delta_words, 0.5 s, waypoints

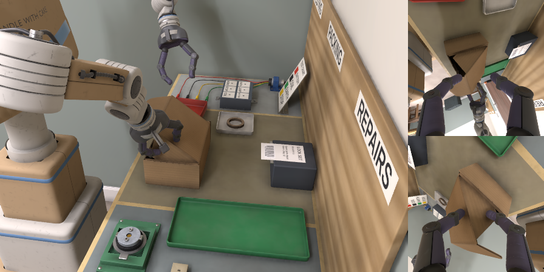R -90 536 771, 25 82 52, -82 47 -34, 40, tips 0 -30 146, 0 27 146. L -65 459 1009, 21 77 -60, 93 -35 -14, 54, tips 0 36 146, 0 -35 147. Base. Camera 1463, 1 55 83, 100 -1 0

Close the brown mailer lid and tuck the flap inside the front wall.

R right 1 up 1 tipleft 1 close 3t500503499i500499500 L left 14 up 42 near 99 tipaway 3 tipleft 18 open 2t500500500i500499500 B500500500
